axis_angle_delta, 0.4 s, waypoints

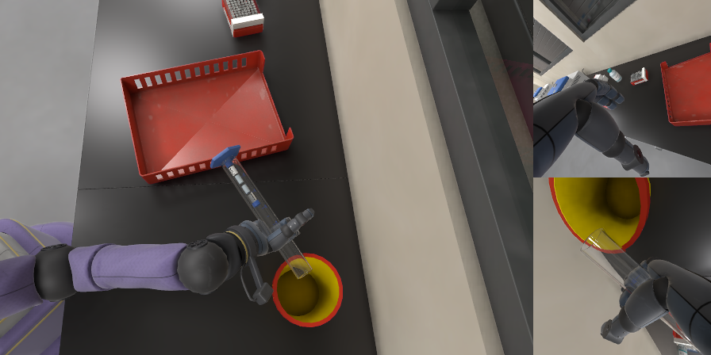R 616 -575 178, 96 -27 10, 11 3 -99, 3, tips 17 3 106, 26 21 66, 7 21 66. L 548 -5 363, 0 0 -100, -100 0 0, 83, tips 17 11 104, 26 -92 107, 7 -92 107. Camera 429 -587 779, 31 17 -93, 65 -76 8

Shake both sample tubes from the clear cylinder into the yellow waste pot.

right position: -0.3 -1.1 0.8; rotation: 0.97 -0.24 0.00 15.5; gripper: 0.0; thumb: 0.0 0.2 0.0; index: 0.0 0.2 0.4; middle: 0.0 -0.3 -0.6
left position: 0.0 0.0 0.0; rotation: -0.78 -0.63 0.05 0.1
